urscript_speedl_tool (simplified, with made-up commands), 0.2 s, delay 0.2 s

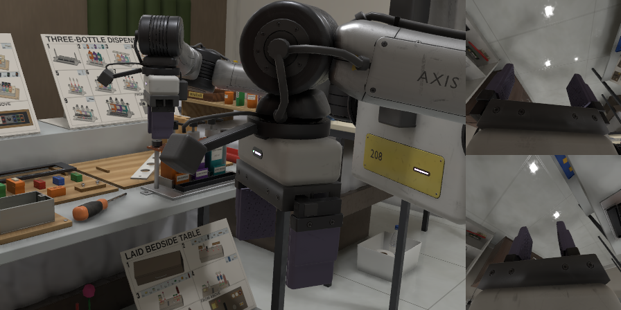R -130 189 992, 0 100 0, -27 0 96, 46. L 50 186 444, 0 100 0, -38 0 93, 94. Base. Camera 400, 1 23 97, 100 -4 0

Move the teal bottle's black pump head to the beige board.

right: speedl(in_tool([-0.082, 0.236, -0.002, 0.01, 0.03, 0.72]), a=5)
right: rq_move(161)
left: speedl(in_tool([0.000, 0.000, 0.000, 0.00, 0.00, 0.00]), a=5)
left: rq_move(0)
set_base([0.000, 0.000, 0.00])
